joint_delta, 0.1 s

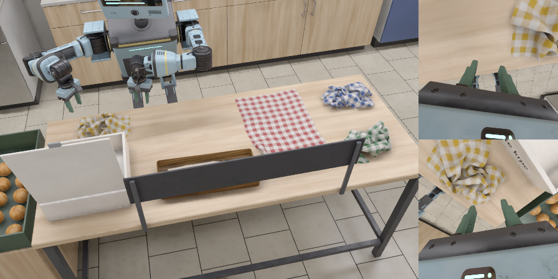R joints 126 63 -74 103 98 -109 -14, 481 -365 201, 0 1 -100, 83 -56 -1, 52. L joints 126 6 -88 103 94 -89 75, 403 -59 114, 3 -5 -100, -38 -93 3, 44. Torso joints 364. Base. Camera 1986 21 1386, -69 11 -71, 19 98 -3

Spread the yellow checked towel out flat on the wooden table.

R497498505480489498416497 L495432493434497498577500
